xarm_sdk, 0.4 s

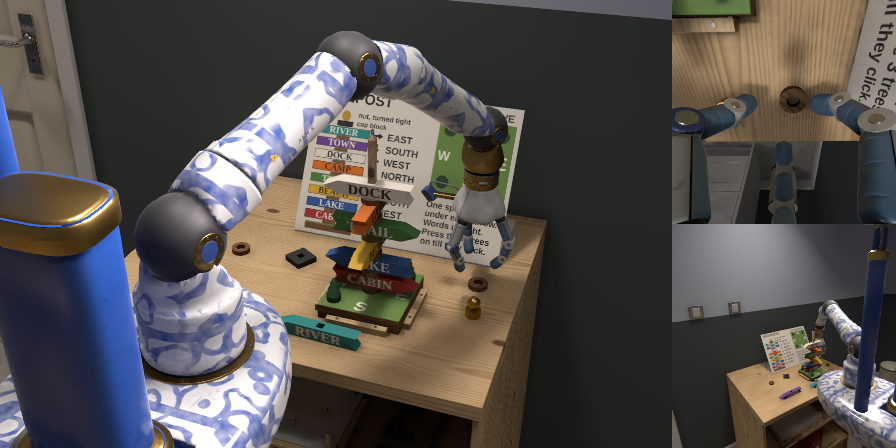R 583 -261 830, 0 0 -100, 86 -50 0, 56, tips 0 -36 147, 31 18 146, -31 18 147. Base. Camera -704 -517 1666, 80 32 -51, 37 -93 -2
arm.set_servo_cartesian([582.9, -261.4, 830.2, -179.9, -0.1, 59.8])
arm.set_gripper_position(332)
arm.move_thumb(0.0, -36.0, 146.5)
arm.move_index(30.8, 17.9, 146.4)
arm.move_middle(-30.8, 17.9, 146.5)
base.move(0.0, 0.0, 0.0)

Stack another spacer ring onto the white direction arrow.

arm.set_servo_cartesian([583.0, -261.4, 810.6, -179.9, -0.1, 59.8])
arm.set_gripper_position(335)
arm.move_thumb(0.0, -36.1, 146.4)
arm.move_index(31.1, 18.0, 146.5)
arm.move_middle(-31.1, 18.0, 146.6)
base.move(0.0, -0.2, 0.0)
